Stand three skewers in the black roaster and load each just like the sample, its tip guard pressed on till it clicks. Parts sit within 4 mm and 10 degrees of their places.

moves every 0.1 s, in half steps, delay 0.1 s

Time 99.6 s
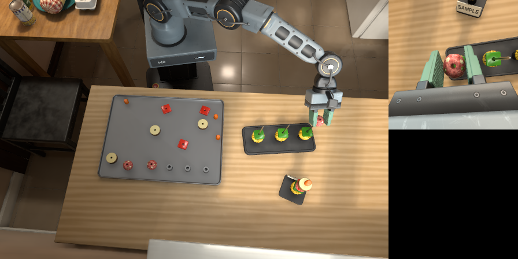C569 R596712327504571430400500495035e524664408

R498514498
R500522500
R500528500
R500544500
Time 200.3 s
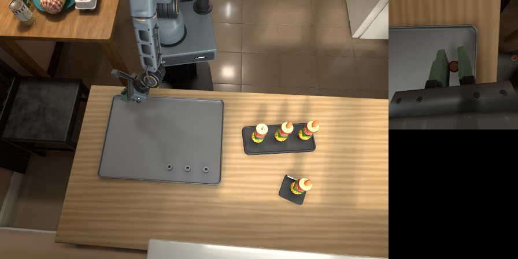C569 R422736369430571491488500599017e459625409

R611458459500450500500
R613458457500450498500
R613458457500450498500
R615460457500452500500
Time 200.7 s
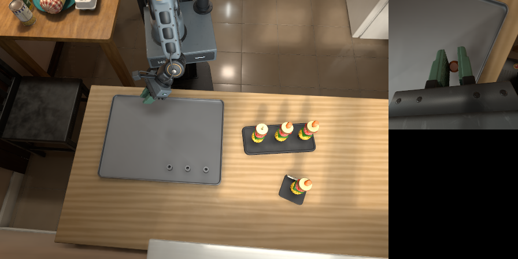C569 R447726360438571466453500588017e468620421

R617460457500452500500
R617460457500454498500
R617460459500456498500
R619464459500456500500
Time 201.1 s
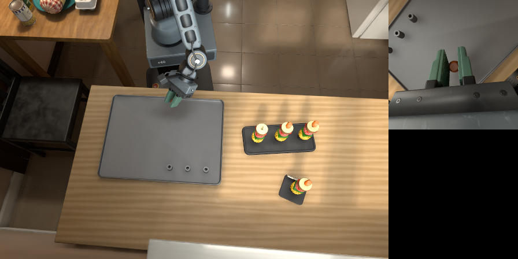C569 R472717351453571447425500566017e472618428

R619468457500458500500
R619472457500460498500
R623476458500462498500
R623480458500462500500
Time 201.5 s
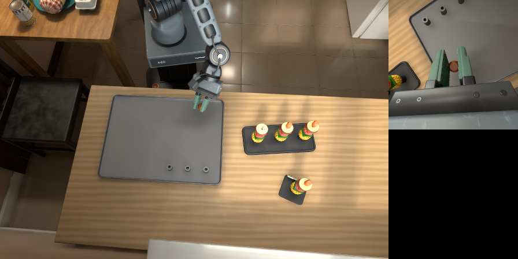C569 R499710342471571435408500540017e476619428

R623486458500464500500
R625490458500466498500
R625494458500468498500
R621500458500470500500
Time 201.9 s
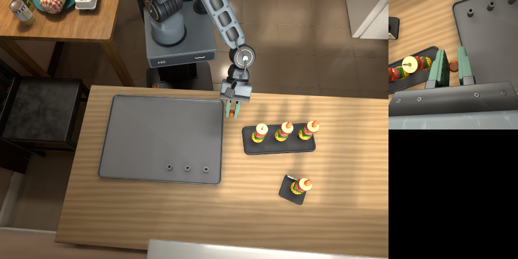C569 R526707333489571430401500515017e484623422

R611506463500474500500
R594510469500478498500
R563520479500486498500
R533530489500492500500
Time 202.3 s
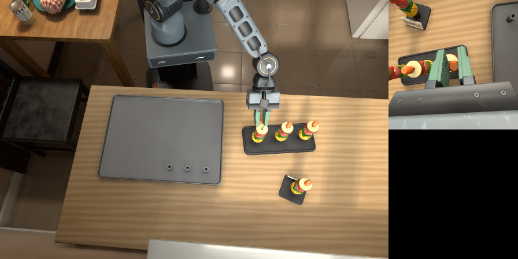C569 R548709326502571429400500497017e495630415

R512522495
R502508498
R500502498500500498500
hold
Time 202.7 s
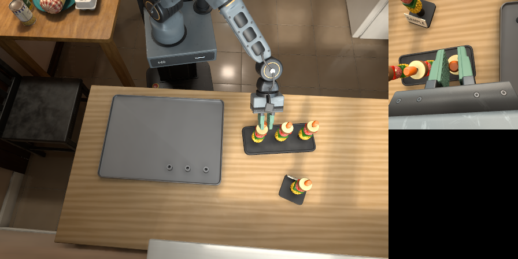C569 R551712325503571429400500495017e498633412

hold
R498500500
R498504500
R500508500
R500512500
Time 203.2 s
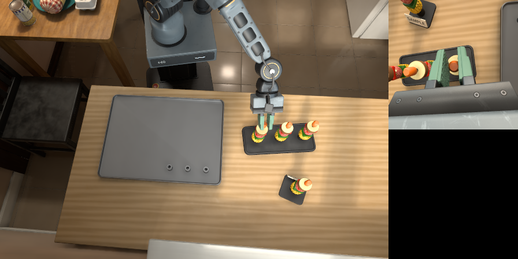C569 R551713325504571429400500495017e498633412

R500512500
R500510500
R500510500
R500510500
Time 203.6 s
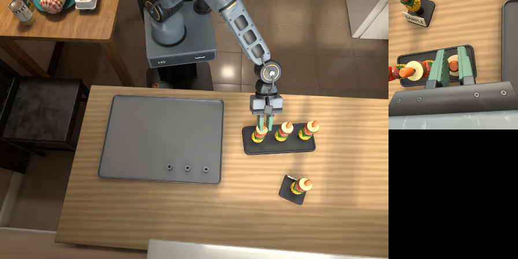C569 R551715325504571430400500495017e499634412

R500510500
R500510500
R500500500
hold
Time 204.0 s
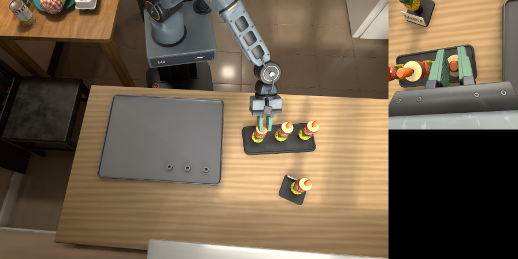C569 R551716325504570429400500495017e499635411

hold
hold
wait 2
R500508500
R500516500
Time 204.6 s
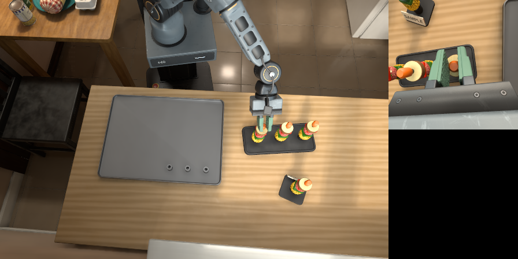C569 R551716325504571429400500495017e499635411

R498520500
hold
R500512500502500502500
R500502500
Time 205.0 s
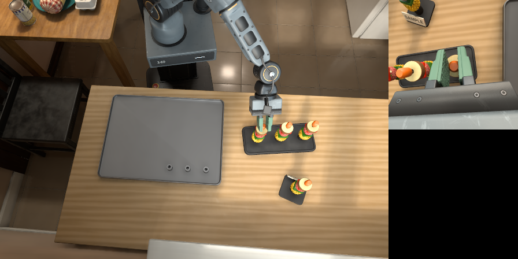C569 R551717325504570429400501495017e499635411

hold
hold
hold
R500500500500500500519
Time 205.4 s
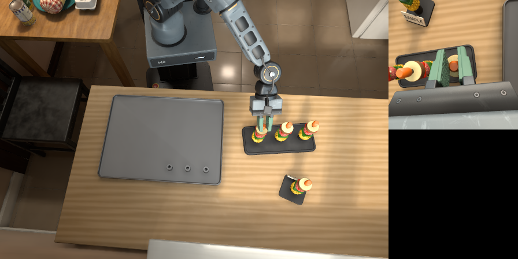C569 R551717325503570429400500495017e499635411

hold
hold
hold
hold
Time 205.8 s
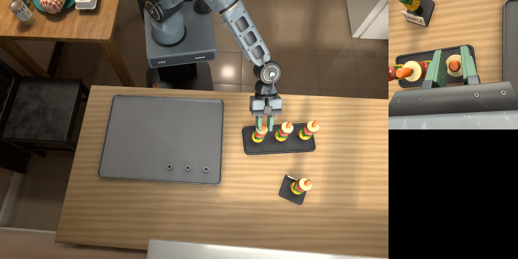C569 R551717325504570429400500495029e499635411

R498500500
hold
hold
hold
R500470502500500500540
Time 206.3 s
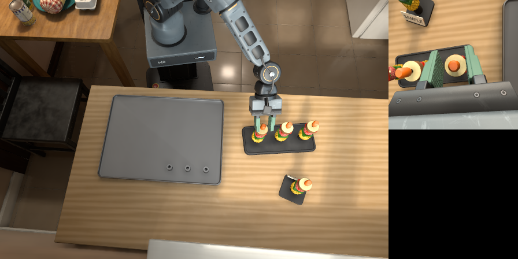C569 R551717325503570429400500495036e499635411

R499440510500502500540
R497426534500504500540
R496426556502508500540
R496428573502510500540
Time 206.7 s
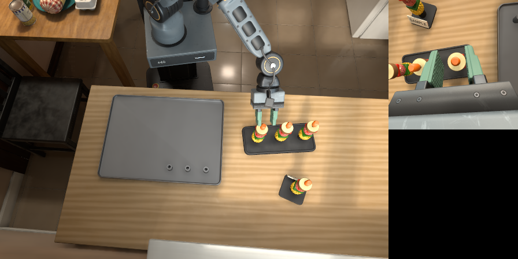C569 R551706328502570429400500497040e496630416

R494436579500510500540
R495450569500508502536
R496464550500506502500
R498480526
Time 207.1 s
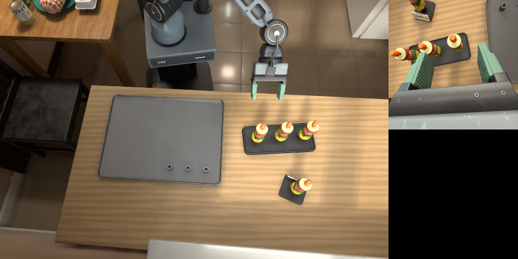C569 R550692344498570429400500503076e489623427

R499494508502502500500
hold
hold
hold
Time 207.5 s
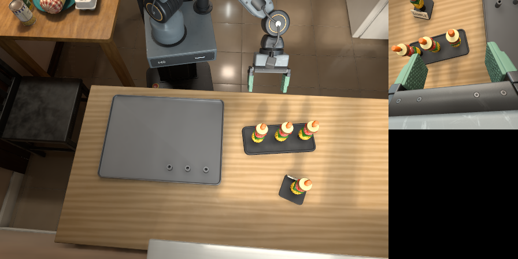C569 R550689347496571430400500505094e488622430

hold
hold
hold
hold
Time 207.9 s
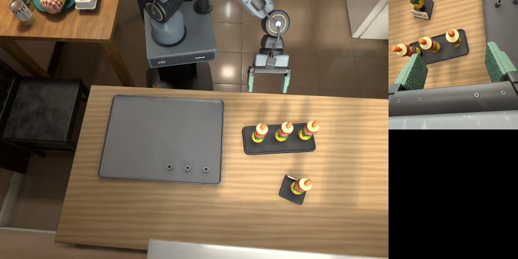C569 R549689347496571430400500505094e488622429

hold
hold
hold
hold
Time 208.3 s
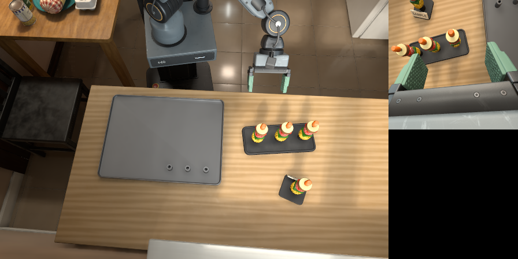C569 R549689347496571430400500505094e488622429

done
